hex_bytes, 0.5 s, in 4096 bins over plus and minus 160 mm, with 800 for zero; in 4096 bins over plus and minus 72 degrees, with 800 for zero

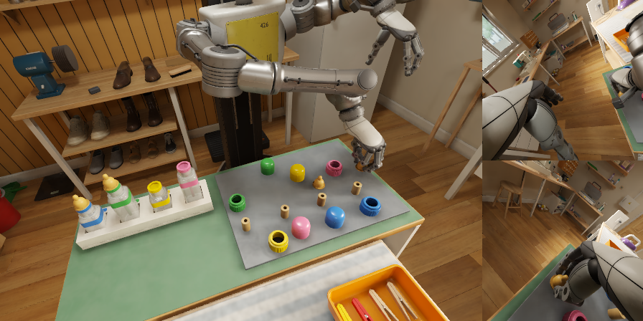R 320 528 544, 0 100 0, 52 0 -85, 20, tips 16 33 134, 26 68 135, 6 69 135, -11 44 66. L 415 318 739, 0 100 0, -67 0 74, 104, tips 9 10 133, 25 -112 135, 7 -113 135, -11 -113 131. Base. Camera 1413, -6 66 74, 100 9 0

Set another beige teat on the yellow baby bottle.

44C6934868017F68F1F5080382C7EE7FA7E37FF8017E87F98008127C9800800800800800800000800800800800800800800800800800800800800800800
